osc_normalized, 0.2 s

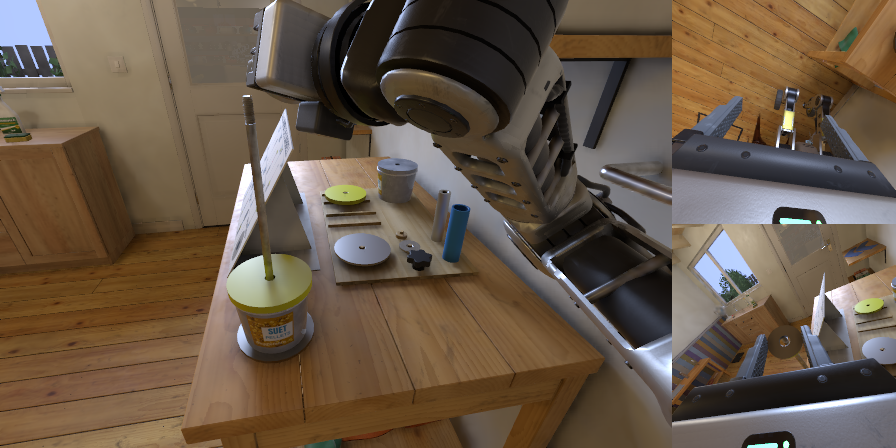R 452 -125 390, 98 12 -13, 8 -95 -30, 47. L 326 209 220, 0 0 -100, 0 -100 0, 110. Base. Camera 123 -36 418, 80 -35 -48, -40 -92 0

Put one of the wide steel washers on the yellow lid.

[0.041, 0.028, 0.006, -0.142, 0.152, 0.107, 0.33, 0.000, 0.000, 0.000, 0.000, 0.000, 0.000, -1.00, 0.000, 0.000, 0.000]
